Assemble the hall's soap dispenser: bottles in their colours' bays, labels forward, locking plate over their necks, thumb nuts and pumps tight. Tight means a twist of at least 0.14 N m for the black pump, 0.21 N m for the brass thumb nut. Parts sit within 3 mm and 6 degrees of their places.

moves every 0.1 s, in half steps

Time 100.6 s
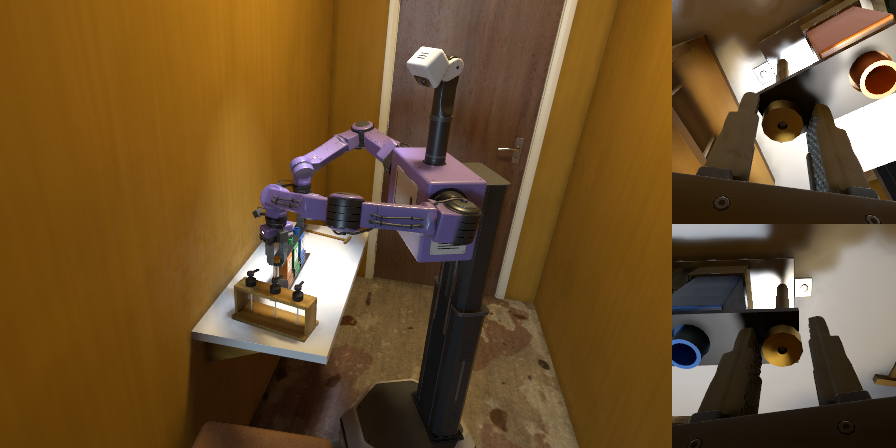C526 R477693640500600500496500600037e534618697 L461694569500600500571500570037e511619503

R500500500500366500500 L500500498498362500500
R500500500500366500500 L502500500498362500500
R502500498500368500500 L500500500500362500500
R500500498500368500500 L500500500500362500500
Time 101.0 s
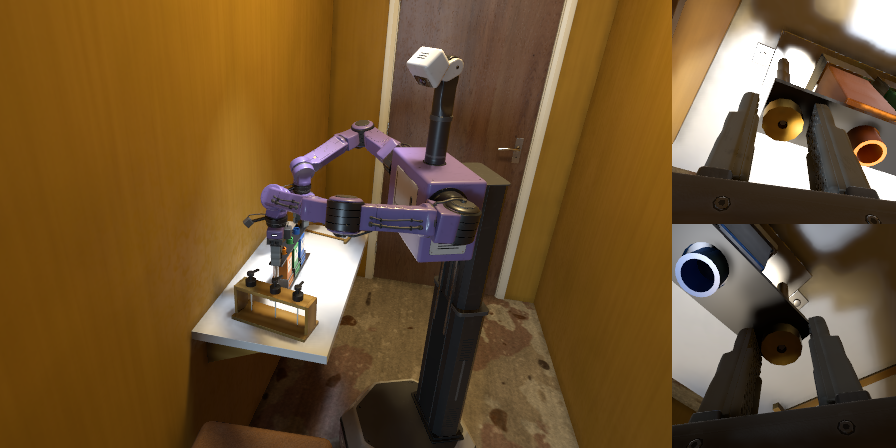C526 R477693640500600500422500563037e534618697 L461694569500600500492500600037e511620503

R500500500500388500500 L500500498500384500500
R500500500500432500500 L500498498500430500500
R500498500498474500463 L500500500500472500463
hold
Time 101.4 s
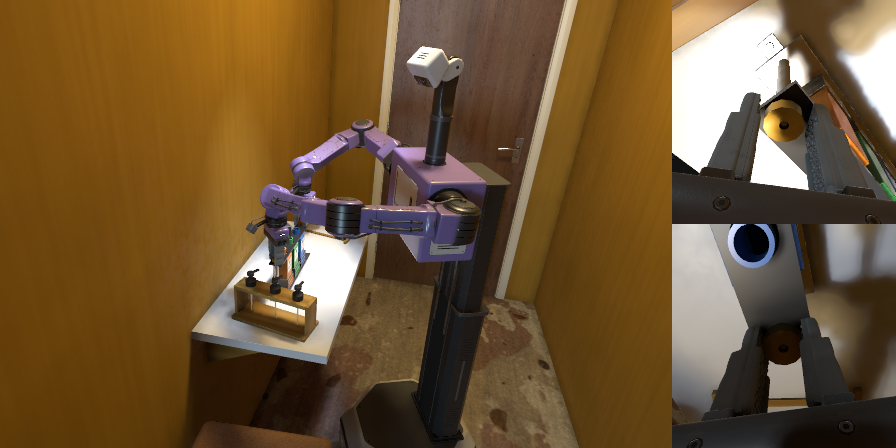C526 R477693639500600500404500527026e534617697 L461694568500600500452500588027e511622503

hold
hold
R498500500500520500500 L500500500500522500500
R498500500500558500500 L500500500500564500500
